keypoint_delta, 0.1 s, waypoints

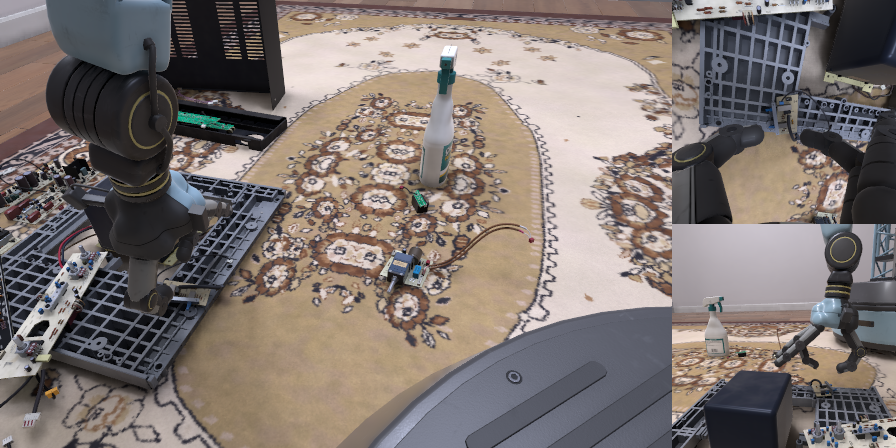R -240 431 426, -11 98 18, 18 -15 97, 44, tips 0 -37 160, 30 121 160, 0 30 160, -30 124 157. Camera 523, -2 63 78, 100 3 0

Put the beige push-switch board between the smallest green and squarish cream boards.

R501500500500500504498501494t500503499i500501499m500495498r500497503
